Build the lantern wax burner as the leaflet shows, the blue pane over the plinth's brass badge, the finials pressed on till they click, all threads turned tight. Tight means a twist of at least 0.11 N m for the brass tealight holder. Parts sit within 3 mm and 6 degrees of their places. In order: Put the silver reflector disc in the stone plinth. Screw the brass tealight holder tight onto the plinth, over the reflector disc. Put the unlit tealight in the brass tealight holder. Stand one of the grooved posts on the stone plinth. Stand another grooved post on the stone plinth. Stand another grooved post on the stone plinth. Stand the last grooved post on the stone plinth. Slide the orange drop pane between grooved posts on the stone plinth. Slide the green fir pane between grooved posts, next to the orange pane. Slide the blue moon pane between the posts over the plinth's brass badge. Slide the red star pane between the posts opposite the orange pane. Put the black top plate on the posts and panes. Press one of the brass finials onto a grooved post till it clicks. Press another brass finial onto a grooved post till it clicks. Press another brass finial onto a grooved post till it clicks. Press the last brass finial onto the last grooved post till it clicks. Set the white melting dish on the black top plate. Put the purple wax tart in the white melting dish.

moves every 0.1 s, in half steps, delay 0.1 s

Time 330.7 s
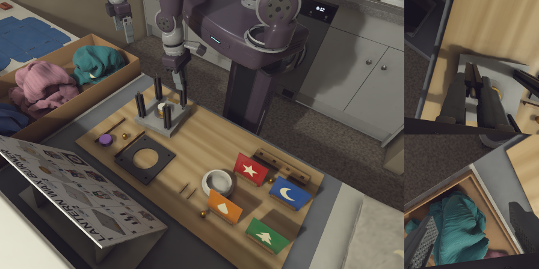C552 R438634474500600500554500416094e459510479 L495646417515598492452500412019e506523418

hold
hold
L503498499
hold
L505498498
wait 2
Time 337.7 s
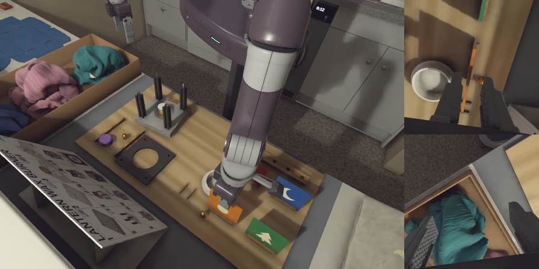C552 R439634474500600500554500416094e459510479 L528652313501600500440500420026e537532343

L497528503499500502500
L501518503
L502510501
hold
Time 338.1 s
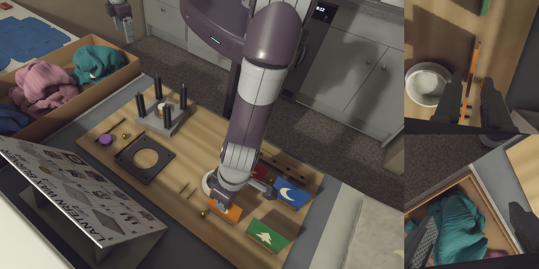C552 R439634474500600500554500416094e459510479 L527658314500600500440500420026e535537341

L501500503500500500474
hold
hold
hold
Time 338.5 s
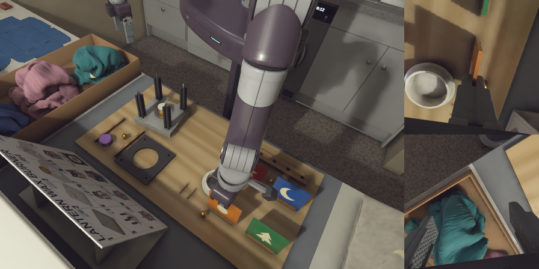C552 R439634474500600500554500416094e459510479 L527658314500600500440500420003e535537341

L501494503
L501474503
L498450506500498500500
L489442530500490500500
L476446560500478500500
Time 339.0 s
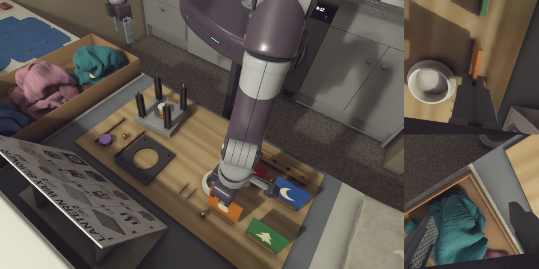C552 R439634474500600500554500416094e459510479 L527653314500600500441500419003e536533343

L466450590500462500500
L457448608500448500500
L455452613503440499500
L456456612503436499500
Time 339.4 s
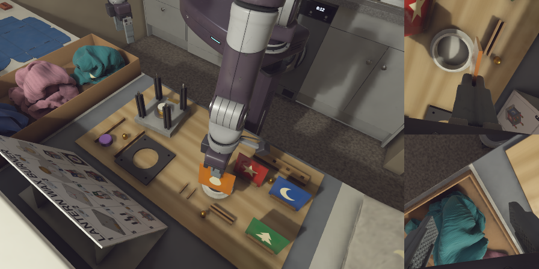C552 R439634474500600500554500416094e459510479 L519642331500600498464499407003e530520354

L459460608502434501500
L461462603502434501500
L461464601502434501500
L460464600502434501500
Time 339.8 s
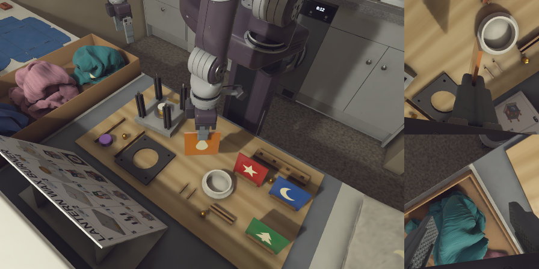C552 R439634474500600500554500416094e459510479 L510633354501600499512499401003e523510371

L458464604502434501500
L457464608502432501500
L456464612501434503500
L454466615503438503500
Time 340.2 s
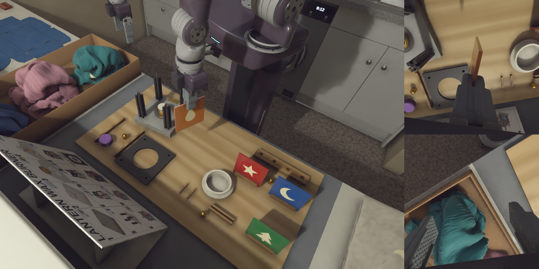C552 R439634474500600500554500416094e459510479 L501626376501600498557498418003e520503388

L453470617504446501500
L456476610504456501500
L471488575504472501500
L486500538504486501500
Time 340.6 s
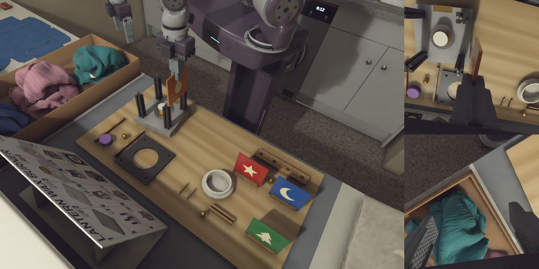C552 R439634474500600500554500416094e459510479 L492620397500600498583499444003e520500404

L496510511
L500516500
hold
L502502501
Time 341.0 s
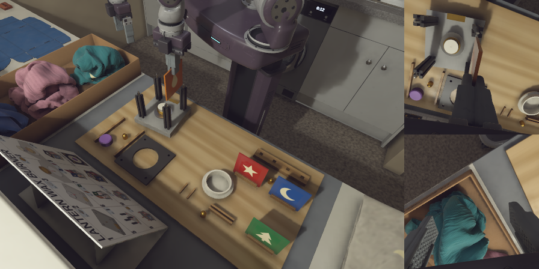C552 R438634474500600500554500416094e459510479 L489622405500600500588500452003e517501406

hold
hold
hold
hold
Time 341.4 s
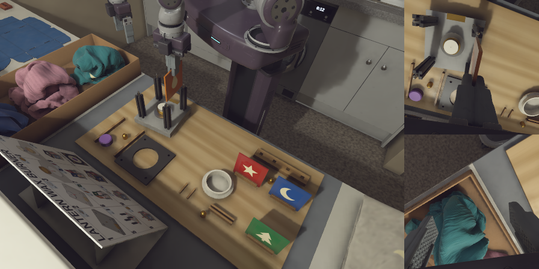C552 R438634474500600500554500416094e459510479 L489622405500600500588500452003e517501406

hold
L503498499
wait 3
L502502501
L502506501
L502508501
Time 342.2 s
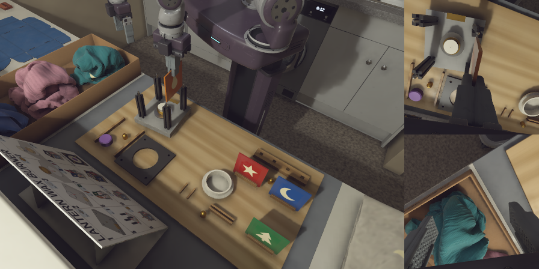C552 R438634474500600500554500416094e459510479 L489622405500600500588500452003e517502406

L503508499
L503508499
L502508501
L504508501
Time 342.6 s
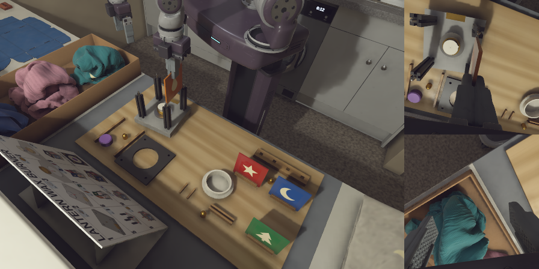C552 R438634474500600500554500416094e459510479 L488625405500600500588500452003e515503406

L504506499
L502498501
L503498499
L503498499
